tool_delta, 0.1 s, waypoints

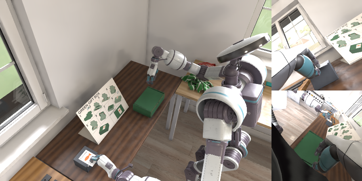R 156 1196 1371, 5 100 6, -51 8 -86, 26, tips 21 34 153, 30 81 154, 6 81 154. L -242 1277 684, -68 61 40, 54 79 -30, 4, tips 21 -44 154, 30 -68 156, 6 -69 156. Base. Camera 1361, 1 69 72, 100 -1 0

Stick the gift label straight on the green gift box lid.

R500500500499500500499t500500500i500500500m499500500 L500501501500500500496t501488496i500510496m500506497 B501500500
